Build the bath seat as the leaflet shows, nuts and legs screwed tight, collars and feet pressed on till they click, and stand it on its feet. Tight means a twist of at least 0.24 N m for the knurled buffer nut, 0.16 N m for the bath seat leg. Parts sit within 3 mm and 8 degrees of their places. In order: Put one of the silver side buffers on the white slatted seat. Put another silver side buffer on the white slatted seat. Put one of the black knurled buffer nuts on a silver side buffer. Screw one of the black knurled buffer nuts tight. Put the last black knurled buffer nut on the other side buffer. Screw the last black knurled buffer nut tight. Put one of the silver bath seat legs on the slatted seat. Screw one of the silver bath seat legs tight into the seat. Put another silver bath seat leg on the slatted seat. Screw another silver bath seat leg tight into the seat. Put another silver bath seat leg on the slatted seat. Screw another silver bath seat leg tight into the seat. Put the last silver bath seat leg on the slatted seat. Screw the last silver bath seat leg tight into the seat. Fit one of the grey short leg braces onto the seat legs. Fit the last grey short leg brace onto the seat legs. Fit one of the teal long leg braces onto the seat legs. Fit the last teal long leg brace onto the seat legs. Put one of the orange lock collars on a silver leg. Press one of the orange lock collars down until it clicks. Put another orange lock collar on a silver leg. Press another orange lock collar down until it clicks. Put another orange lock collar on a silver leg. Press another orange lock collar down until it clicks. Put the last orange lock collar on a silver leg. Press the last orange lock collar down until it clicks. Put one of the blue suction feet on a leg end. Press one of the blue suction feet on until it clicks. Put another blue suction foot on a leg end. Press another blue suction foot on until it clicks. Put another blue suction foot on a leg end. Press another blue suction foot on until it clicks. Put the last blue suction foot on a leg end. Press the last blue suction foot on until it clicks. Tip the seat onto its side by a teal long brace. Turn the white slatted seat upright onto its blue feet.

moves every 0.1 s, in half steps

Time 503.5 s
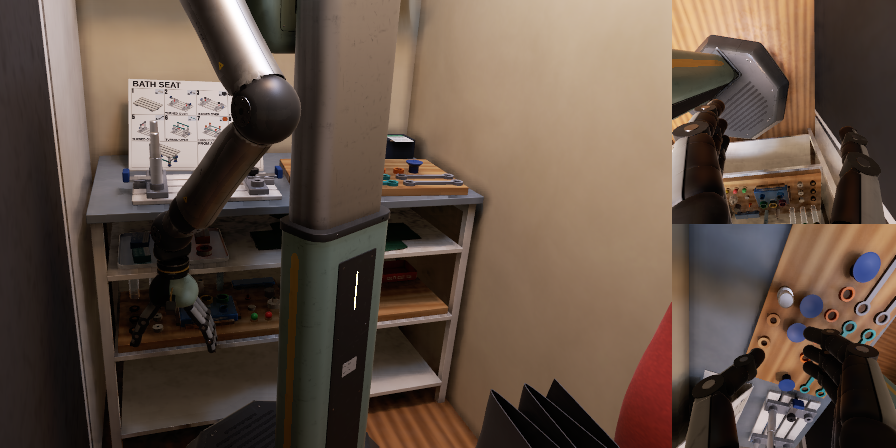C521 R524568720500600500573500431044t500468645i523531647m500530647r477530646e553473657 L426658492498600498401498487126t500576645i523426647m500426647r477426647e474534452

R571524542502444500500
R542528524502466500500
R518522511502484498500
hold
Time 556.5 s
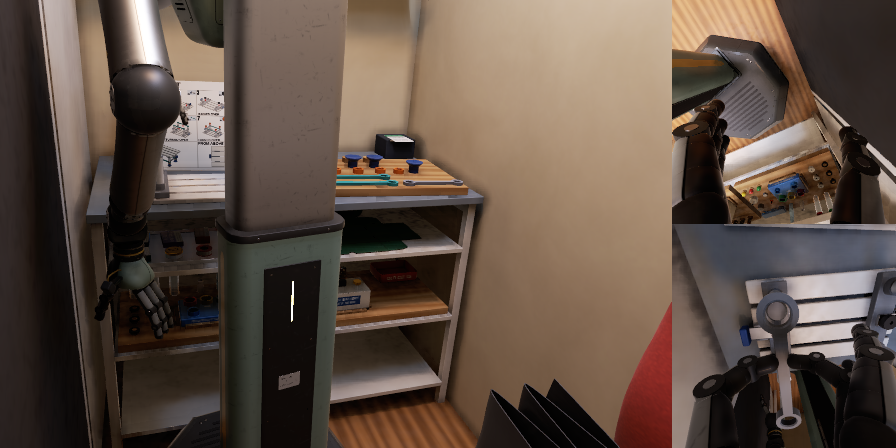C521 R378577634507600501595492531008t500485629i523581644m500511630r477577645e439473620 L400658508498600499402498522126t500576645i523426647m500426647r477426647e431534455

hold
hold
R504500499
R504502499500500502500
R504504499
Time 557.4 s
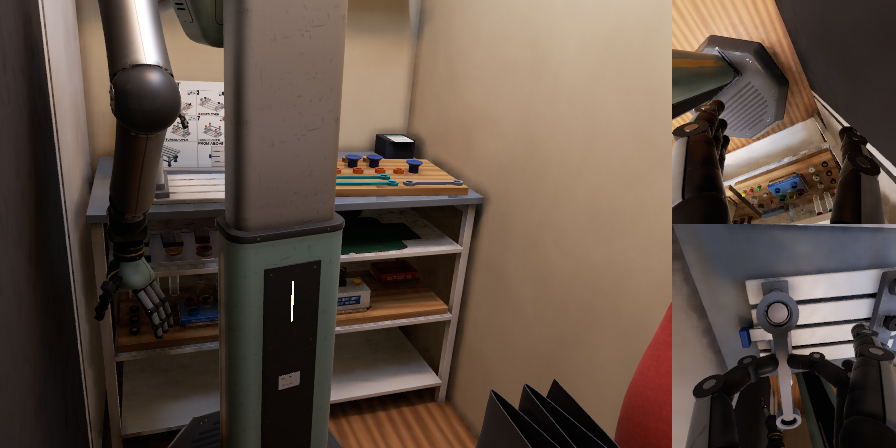C521 R378580634507600501595493531008t500485629i523581644m500511630r477577645e439475620 L400658508498600499402498522126t500576645i523426647m500426647r477426647e431534455

R504510499
R504508499
hold
hold
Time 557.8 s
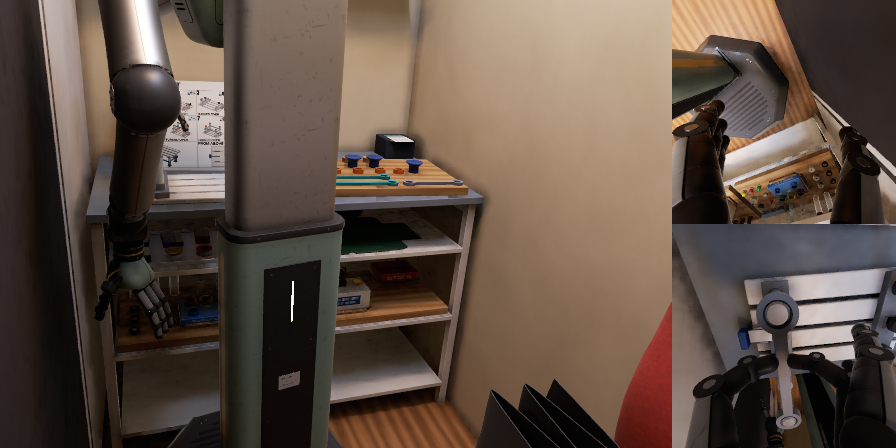C521 R378582634507600501595493531008t500485629i523581644m500511630r477577645e439476620 L400658508498600499402498522126t500576645i523426647m500426647r477426647e431534455

hold
R502518500e501526492
R502538500e498546486
R504548497e495546481
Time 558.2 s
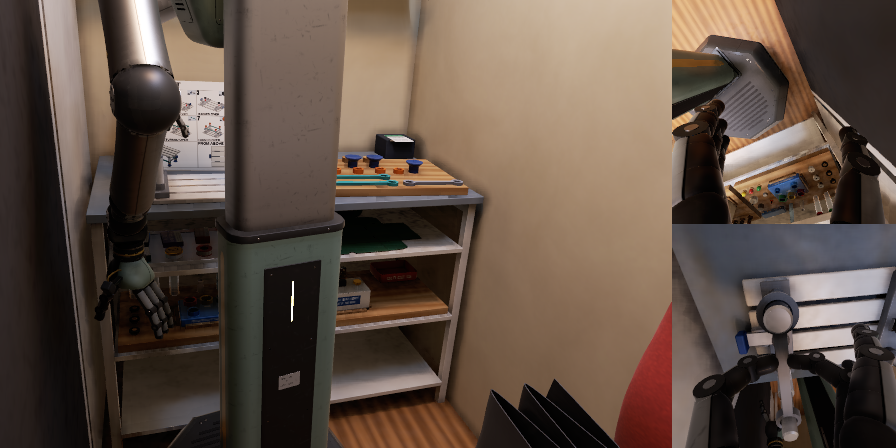C521 R378587634507600501595493531008t500485629i523581644m500511630r477577645e439481618 L400658508498600499402498522126t500576645i523426647m500426647r477426647e431534455

R504546499e492540477
R504536497
R504522497
R502510500
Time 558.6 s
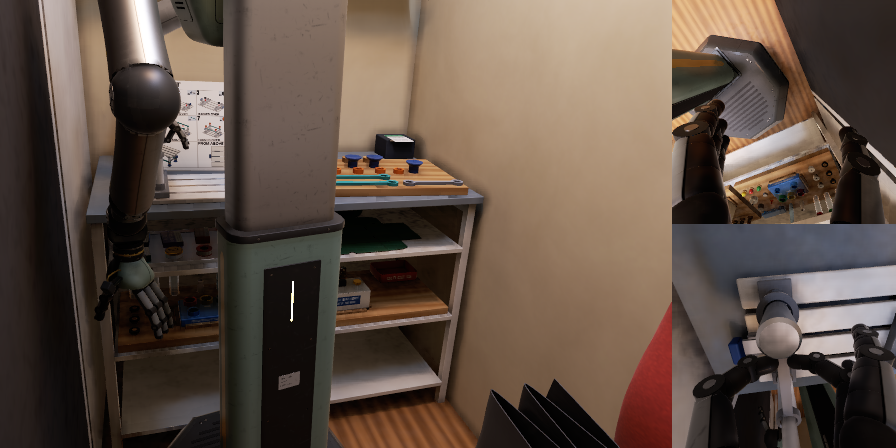C521 R378594634507600501595493531008t500485629i523581644m500511630r477577645e437488614 L400658508498600499402498522126t500576645i523426647m500426647r477426647e431534455

hold
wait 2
Rt500509494m500487493
Rt500500499m500499500
Rt500499500m500500501
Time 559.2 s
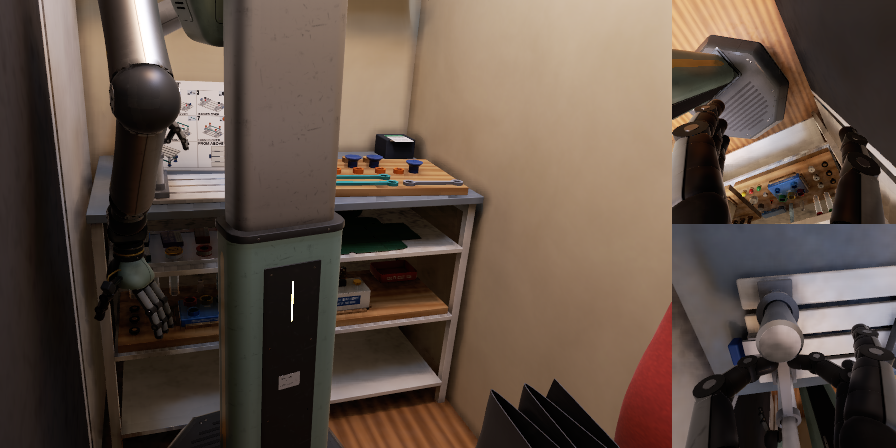C521 R378595634507600501595493531008t500485629i523581644m500511631r477577645e437488614 L400658508498600499402498522126t500576645i523426647m500426647r477426647e431534455

Rt500499500m500501500
Rt500499500
Rt500499500i500501499m500502500r500502499
Rt500495500i500504498m500506500r500505498
Rt500492499i500512493m500510499r500514493
Rt500494500i500516490m500507500r500515492
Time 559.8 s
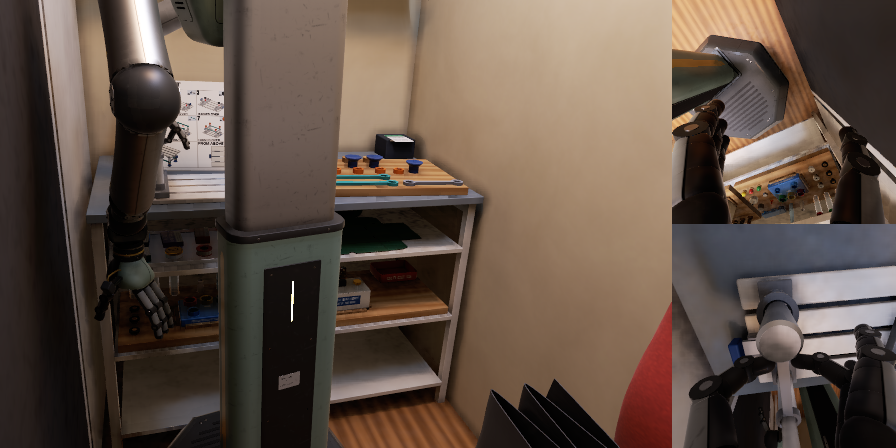C521 R378595634507600501595493531018t500480629i523586642m500516631r477582643e437488614 L400658508498600499402498522126t500576645i523426647m500426647r477426647e431534455

Rt500497500i500513490m500504500r500514492
Ri500509493r500512491
Rt500501500i500507494r500509493
hold
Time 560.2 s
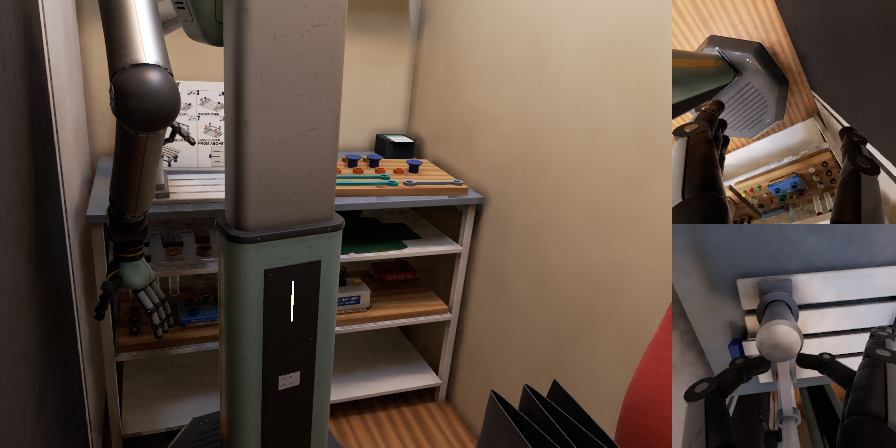C521 R378595634507600501595493531025t500477629i523598634m500520631r477598634e437488614 L400658508498600499402498522126t500576645i523426647m500426647r477426647e431534455

Rr500503498
Ri500504496r500504496
hold
R504486499501500504500
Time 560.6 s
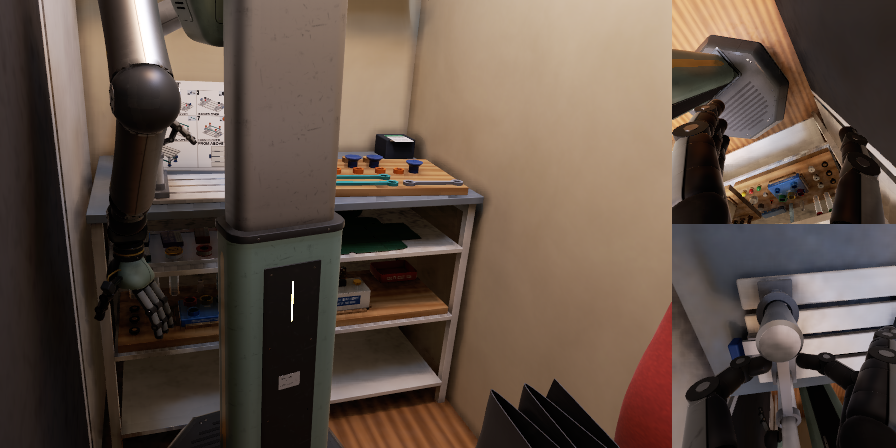C521 R378595634507600501595493531024t500478629i523600632m500520631r477601631e437488614 L400658508498600499402498522126t500576645i523426647m500426647r477426647e431534455

R506462499498500510500i500504496
R518438501498502512500i500504496
R539418506499508508500
R570426507498516502500
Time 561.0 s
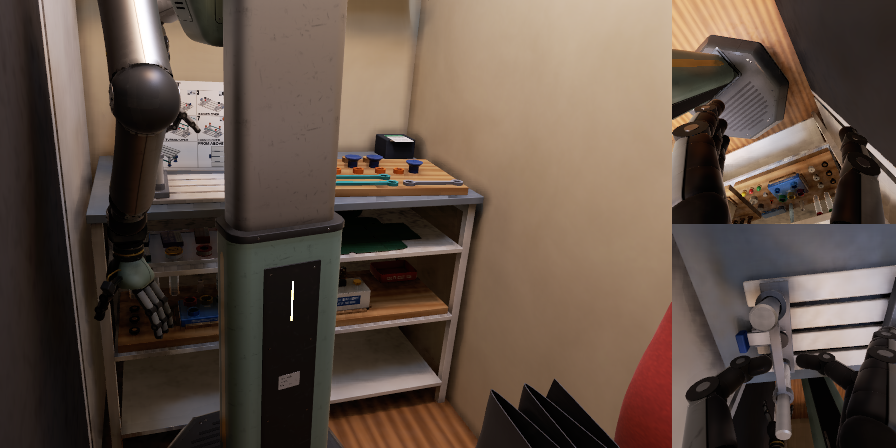C521 R382582634500600501596500528024t500478629i523599632m500520631r477602629e448477629 L400658508498600499402498522126t500576645i523426647m500426647r477426647e431534455

R603452512498522498500
R624482517498528498500
R632500518500530498500
R637510519499530496500
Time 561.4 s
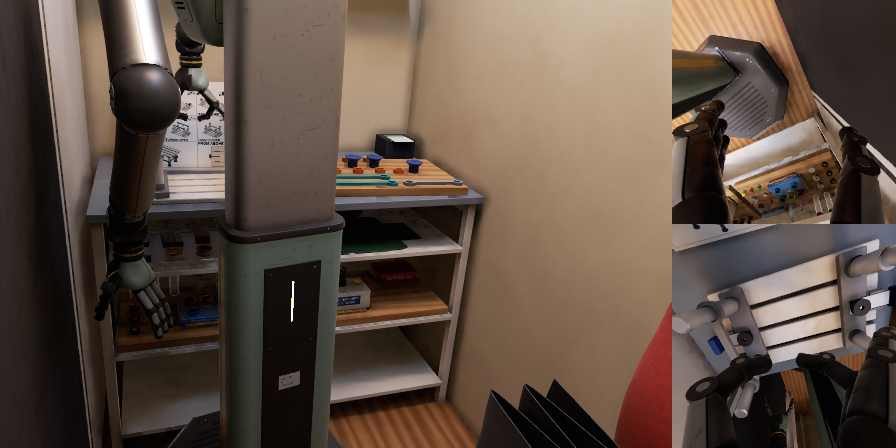C521 R406576639500600501600499509024t500478629i523599632m500520631r477602629e472472645 L400658508498600499402498522126t500576645i523426647m500426647r477426647e431534455

R632516518497530496500
R632518518498530498500
R632516516500530498500
R628516517499528496500
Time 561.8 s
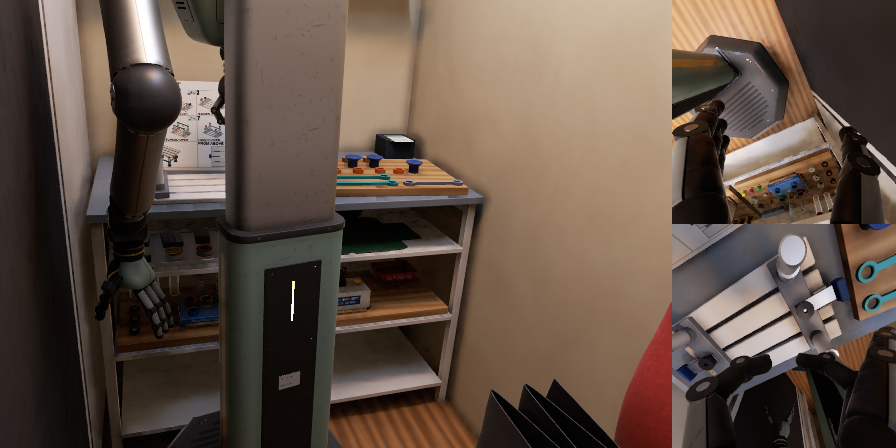C521 R435580643502600500599498486024t500478629i523599632m500520631r477602629e498474652 L400658508498600499402498522126t500576645i523426647m500426647r477426647e431534455

R632518518499530496500e616498502
R628516517500528498500
R630514518500530498500
R630516516498530498500
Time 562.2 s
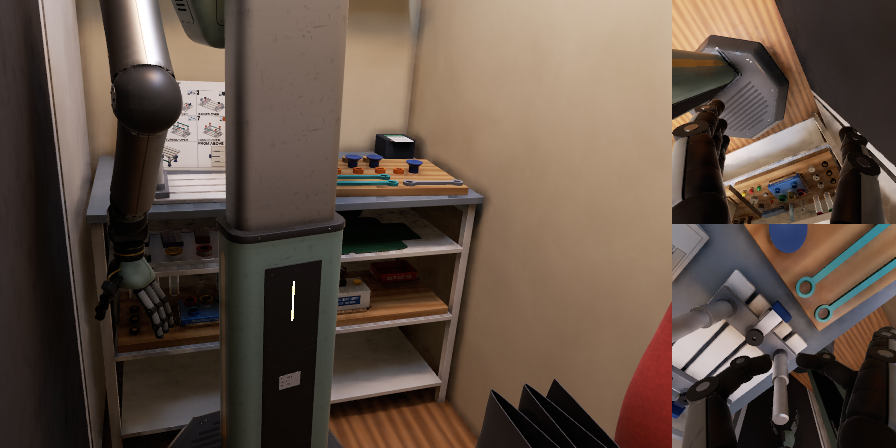C521 R463584648503600499593497464024t500478629i523599632m500520631r477602629e524474651 L400658508498600499402498522126t500576645i523426647m500426647r477426647e432534455

R632518516497530496500
R632516518497530496500
R628514517500528498500e602496452
R628516517500528498500e595494447
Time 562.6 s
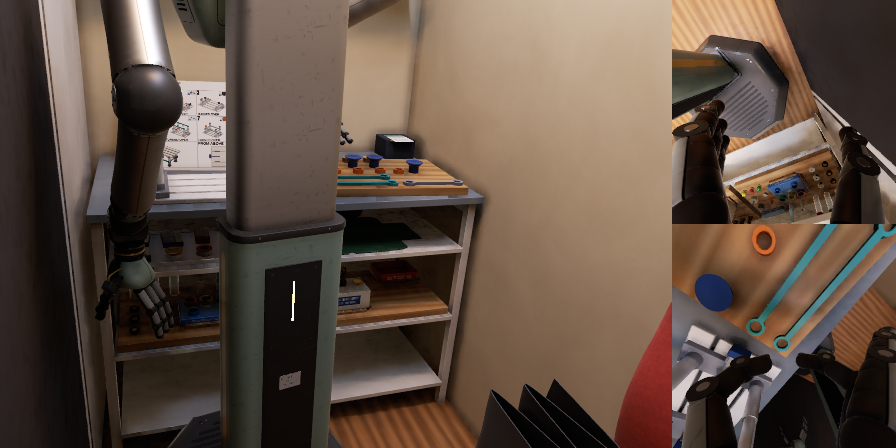C521 R492588652504600496583495444024t500478629i523599632m500520631r477602629e549475642 L400658509498600499402498522126t500576645i523426647m500426647r477426647e431534455

R626514517500530498500
R630516516500530498500
R632516516498530498500
R626514517498530498500
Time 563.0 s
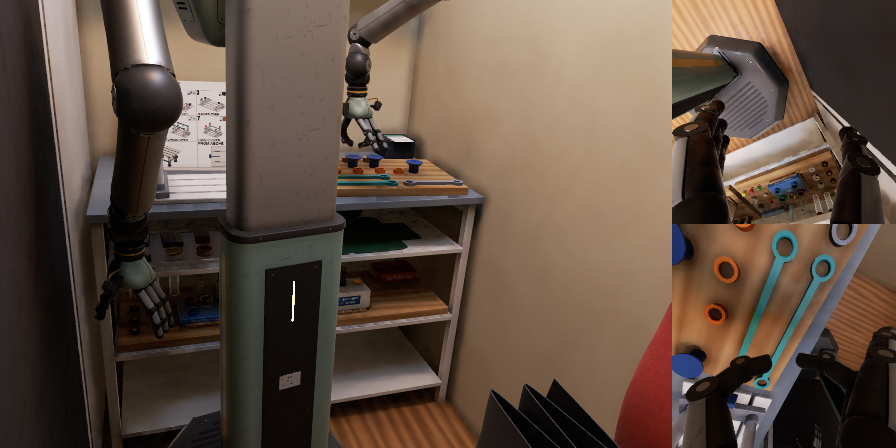C521 R521592657504600494568493427024t500478629i523599632m500520631r477602629e567475629 L400658509498600499402498522126t500576645i523426647m500426647r477426647e431534455

R624514517499528496500
R626514515499528496500
R628514517500530498500
R630516518500530498500
